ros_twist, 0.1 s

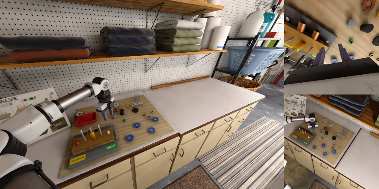R 748 -14 132, -1 0 -100, 71 -70 0, 43. Base. Camera 253 -35 557, 79 -33 -51, -39 -92 0

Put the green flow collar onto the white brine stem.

twist: {linear: {x: 0.087, y: -0.199, z: -0.164}, angular: {x: 0.00, y: 0.00, z: 0.00}}
gripper: {position: 0.043}
cmd_vel: {linear: {x: 0.000, y: 0.000}, angular: {z: 0.00}}
